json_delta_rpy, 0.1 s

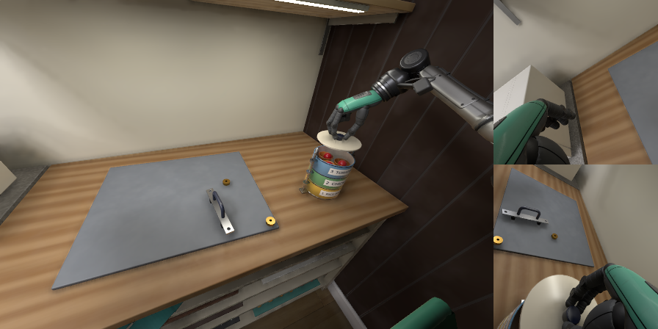R 494 -498 230, 1 0 -100, 58 82 1, 15, tips 15 31 124, 23 61 125, 6 61 125, -10 43 56, -22 42 51. L 418 331 313, 0 0 -100, -98 -17 0, 96, tips 15 12 123, 21 -106 124, 4 -106 125, -13 -107 122, -28 -104 102. Base. Camera 150 -34 460, 74 -32 -59, -36 -93 5

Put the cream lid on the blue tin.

{"right": {"position": {"x": 0.3, "y": -1.0, "z": -10.9}, "grip": 0.01}}
